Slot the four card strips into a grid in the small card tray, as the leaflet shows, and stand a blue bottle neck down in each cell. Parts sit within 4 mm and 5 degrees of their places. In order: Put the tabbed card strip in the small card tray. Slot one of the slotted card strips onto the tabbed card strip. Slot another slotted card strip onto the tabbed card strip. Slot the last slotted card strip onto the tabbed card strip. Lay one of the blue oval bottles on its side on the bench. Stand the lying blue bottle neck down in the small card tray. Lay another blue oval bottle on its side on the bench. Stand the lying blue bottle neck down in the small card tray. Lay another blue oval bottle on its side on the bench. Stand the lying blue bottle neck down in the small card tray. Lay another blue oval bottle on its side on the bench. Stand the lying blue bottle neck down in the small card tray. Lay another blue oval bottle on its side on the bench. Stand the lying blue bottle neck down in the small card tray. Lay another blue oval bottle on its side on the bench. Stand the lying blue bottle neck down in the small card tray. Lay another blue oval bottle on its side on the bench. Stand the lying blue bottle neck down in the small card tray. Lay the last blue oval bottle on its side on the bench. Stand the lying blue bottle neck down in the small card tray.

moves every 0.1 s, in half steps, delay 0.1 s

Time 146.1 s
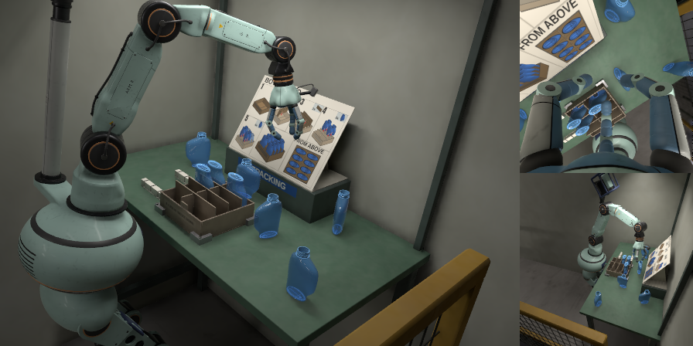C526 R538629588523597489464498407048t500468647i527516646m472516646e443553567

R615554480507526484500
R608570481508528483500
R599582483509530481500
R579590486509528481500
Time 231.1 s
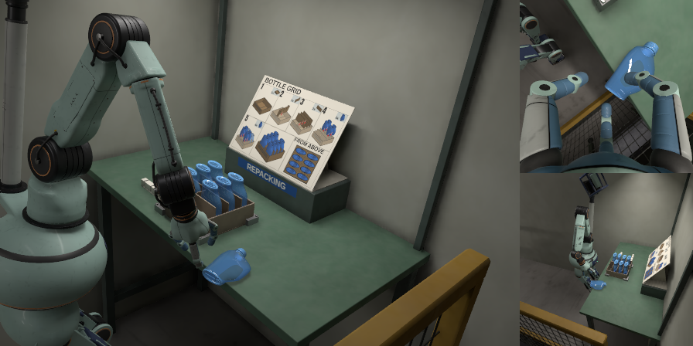C526 R479683503521589540593495463061t500462646i533519647m466519646e429555516

R502518466562532489500
R502520469562530492500
R505522472564526496500
R508524474565522501500
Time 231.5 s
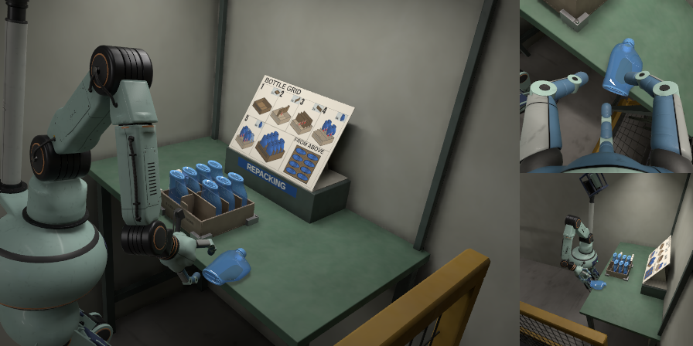C526 R480686497539561569581512443061t500462646i533519647m466519646e436568493

R511526477567518502500
R512528481567516505500
R515532484564512508500
R517536488558508508500
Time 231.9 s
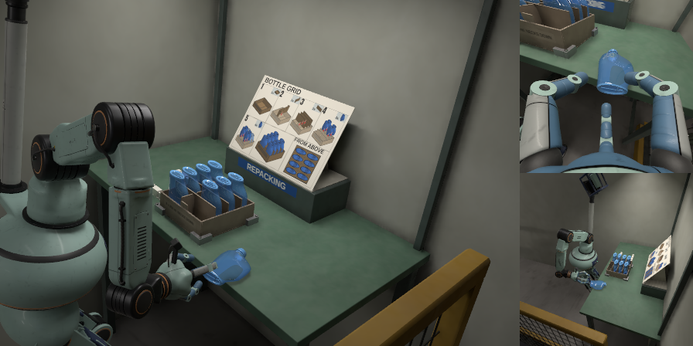C526 R483690493549524584572543446061t500462646i533519647m466519646e442590472

R517536497543506507500
R516532504527504506500
R512522505514502502500
R506512503507500501500
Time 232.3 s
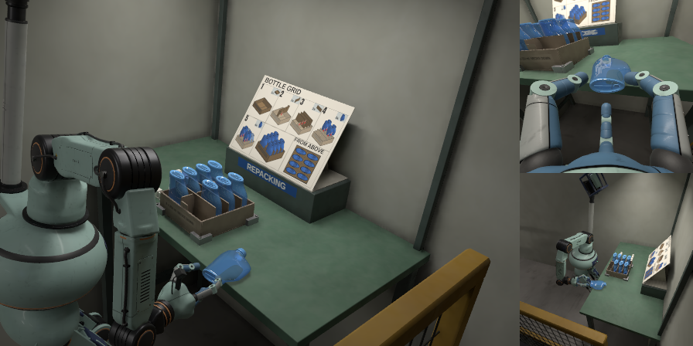C526 R486696492551502586568560458061t500462646i533519647m466519646e447611464

hold
hold
hold
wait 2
R508504515
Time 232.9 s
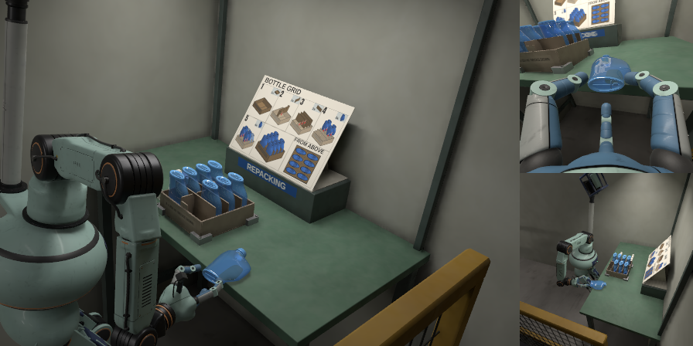C526 R486697492551501586568561459061t500462646i533519647m466519646e448614464

R517506529
R518504533
R517502529t500505500i495497500m504498500
R512500519
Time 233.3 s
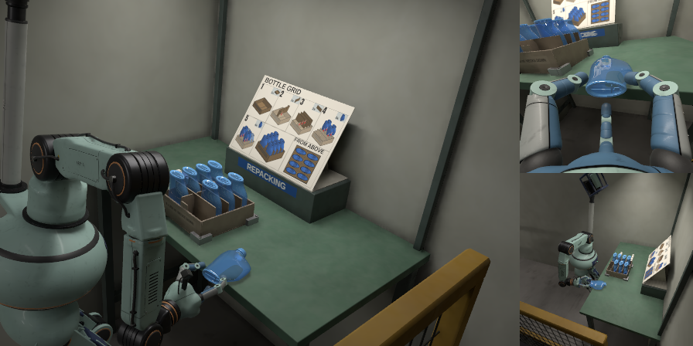C526 R489698497551501586568561459061t500462646i533519647m466519646e451614467

R506500511t500505500m504498500
Rt500505500i495497500m504498500
R501500501t500505500i495497500m504498500
Rt500505500i495497500m504498500
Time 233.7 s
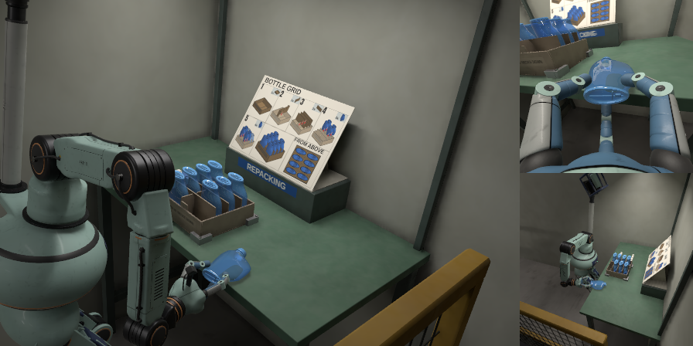C526 R491698500551501586568561459050t500468646i528516647m471517646e453614469

Rt500499500i499500500m504498500
Rm504498500
Rt500498500m504497500
Rm504497500
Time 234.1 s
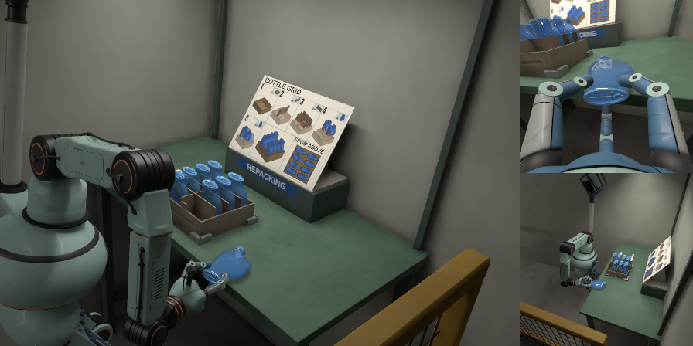C526 R491698500551501586568561459044t500469647i526515647m475515647e453613469

Rt500503499i496497498m502498499
R500496500t500506498i491495497m506497497
R501474501t500508498i490494497m508496497
R504450504499500501500i492496498m508496497
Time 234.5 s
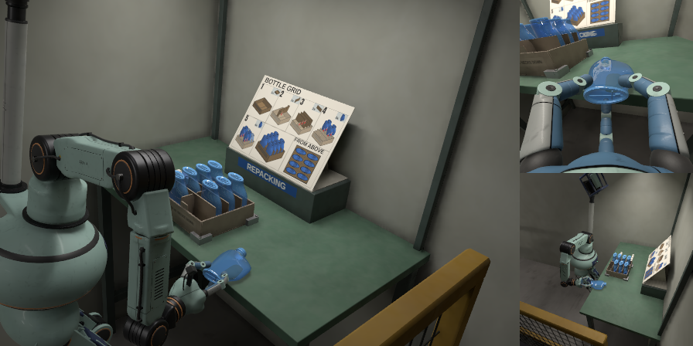C526 R491698500551501586568561459041t500470646i524513646m476513646e453613469

R515428516490500507500t500505499i494498498m509495497
R524416527481500515500i494500499m508494497
R524414536468500522500
R520422538461500527500i494500498
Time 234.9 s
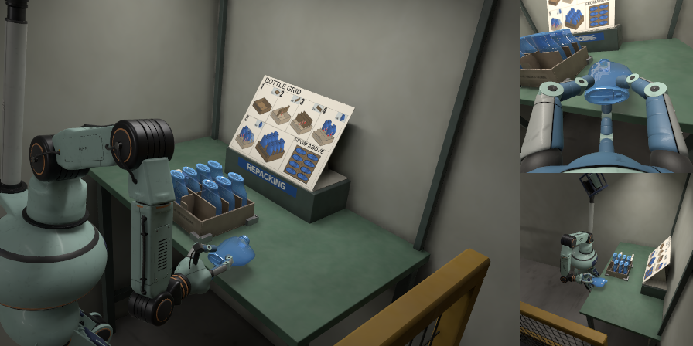C526 R494684503551511585564562454038t500472646i522511646m476514646e450595477

R514426538457500528500
R511428541456500530500
R509428544454502531500
R505430548456502530500
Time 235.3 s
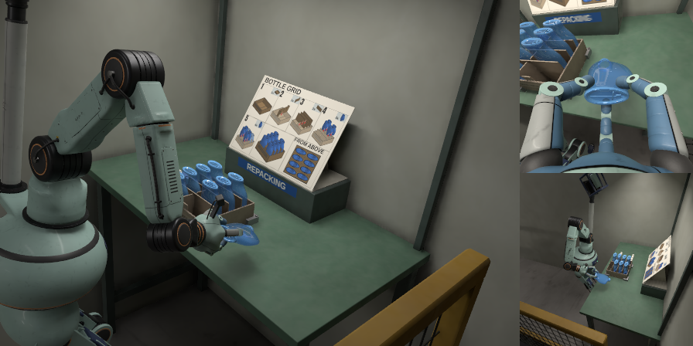C526 R497669511545546576551557436038t500472646i522512646m476514647e439567500

R499430554457502528500i494501499
R494430560457502528500
R485432566457504528500
R477436572459504530500
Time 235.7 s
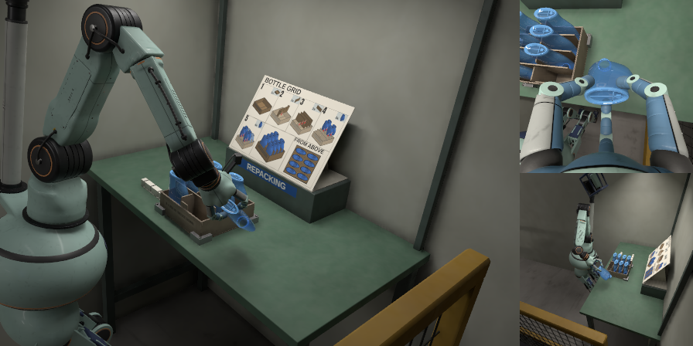C526 R497655522532577555539542418038t500472646i521513646m476514647e421551525

R467438579460506528500
R458442584458506527500
R445452588457506528500
R435464590460508528500
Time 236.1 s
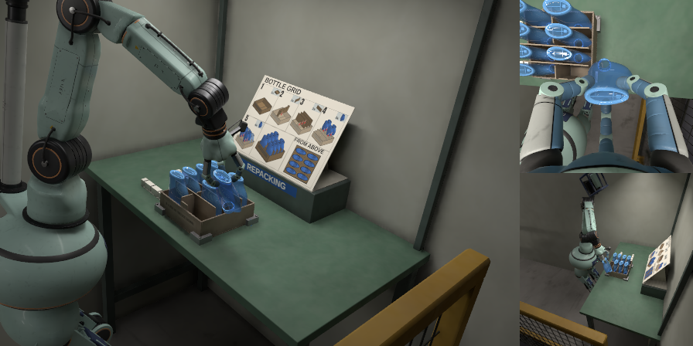C526 R489642538516595526530521407038t500472646i521513646m475514647e402545538

R429480585468508522500i496501498
R429496576478504515500
R447512557489502509500
R470524535
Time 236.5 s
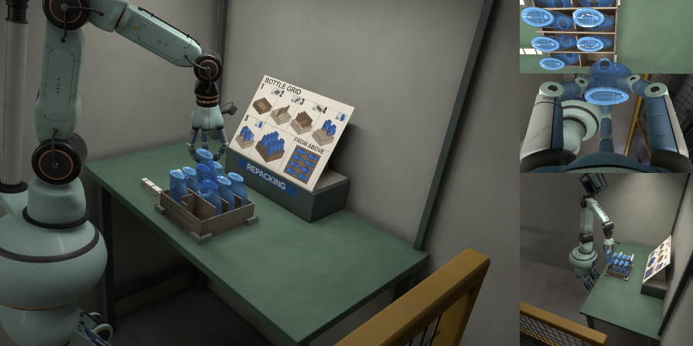C526 R475637555502600501524500403038t500472646i521513646m475514647e393544538

R488520516
R495512509
hold
hold
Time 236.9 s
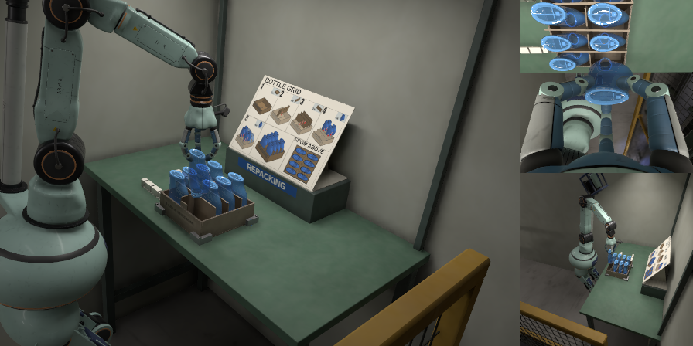C526 R471641560500600499523499403038t500472646i522513645m475514647e393544538

hold
hold
hold
R504518507493494502500
R508538512489490503500
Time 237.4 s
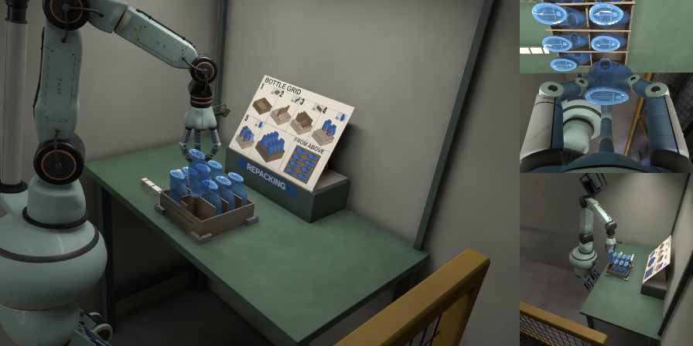C526 R470641560500600500523500403038t500472646i522513645m475514647e393544538

R506552511493492502500i496501500m509493496
R502556504
R499558499
R500560500
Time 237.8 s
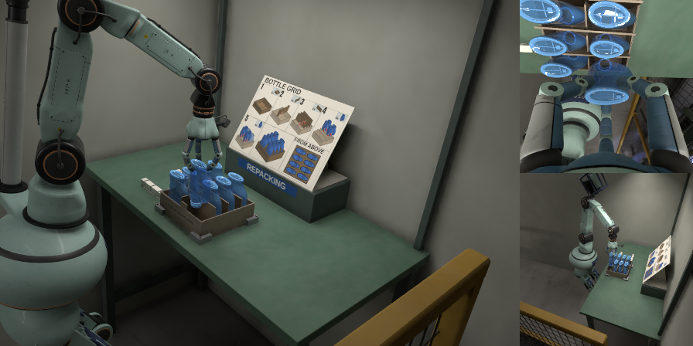C526 R471651562499600495529495404039t500472646i522513646m475514647e400545541

R501560501
R500558500
R499550499
R500540500
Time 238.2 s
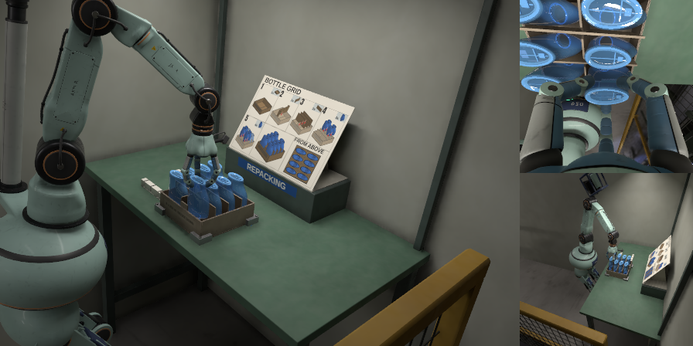C526 R471664562499600495528495404038t500472646i522513646m475514647e407547544

R500524500
hold
hold
R500500500
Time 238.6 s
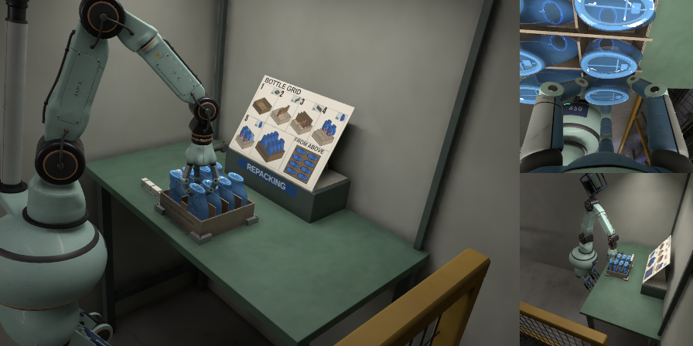C526 R471669562499600495528495404038t500472646i522513646m475514646e410548545

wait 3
Rt500503499m508495497
Rt500501500i498500500m503498499
Rt500499500i501500500m499500500
Rt500497500i503501500m498501500
Rt500495500i504503500m496502500
Rt500492500i508505500m494503500
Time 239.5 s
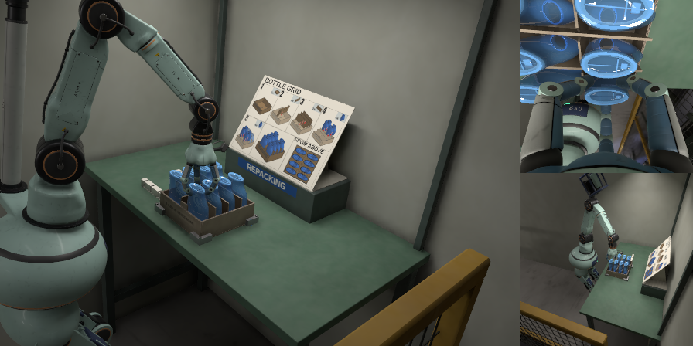C526 R471669562499600495528495404041t500470646i523513646m474515647e410548545

Rt500495500m496503500
hold
hold
Ri501500500
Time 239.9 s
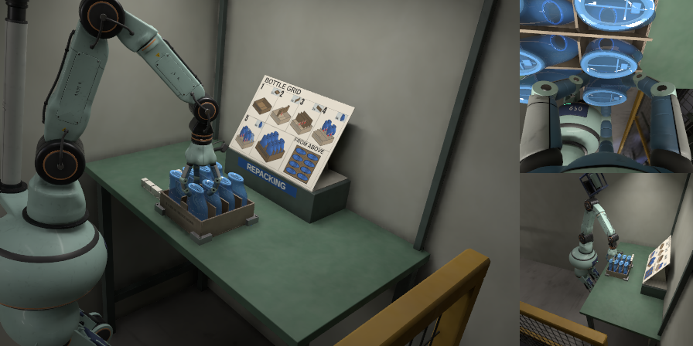C526 R471669562499600495528495404055t500464646i530518646m469518647e410548545

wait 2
R500500497503506500500
R501500496507510498500t500504500i496498500m505497500
R500500497507508498500
R499500499506504500500t500504500i496498500
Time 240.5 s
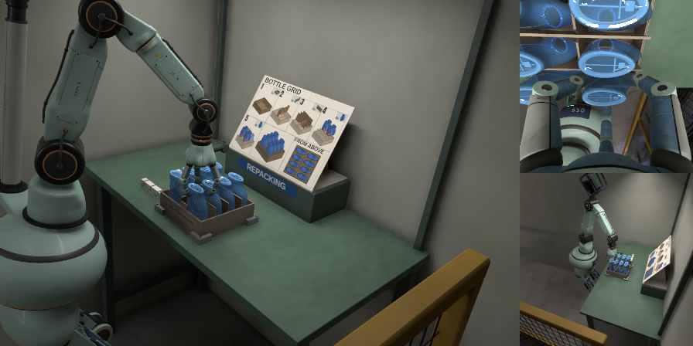C526 R471669562500600498524498403052t500466646i529517646m471517647e410548544

R499500499t500504500i496498500m505497500
Rt500504500i496498500m505497500
Rt500504501i496498501m505497500
Rt500499500i500499500m501499499
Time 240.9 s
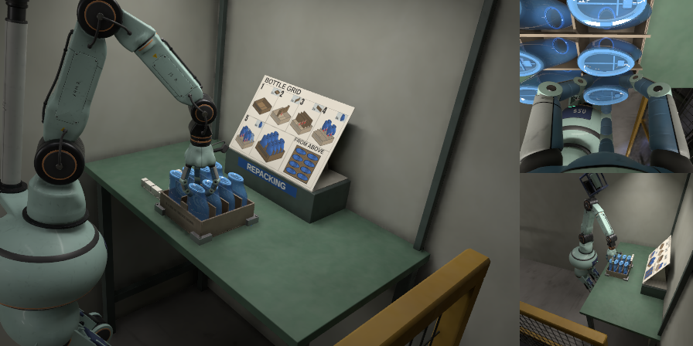C526 R471669561499600500523500403042t500470646i525515647m475514647e410548544

Rt500503499i496497498m505497498
Rt500506497i492495496m510494496
Rt500507498i492496497
Ri493498498
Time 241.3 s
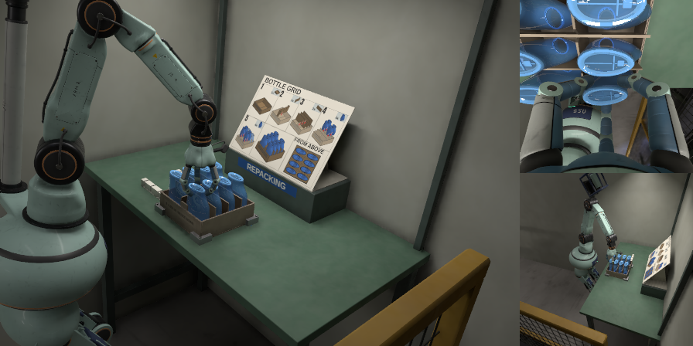C526 R471669561500600500523500403039t500471646i524512646m476513647e410548544

R500498500
R500492500i493499498
R501488499
R501490499
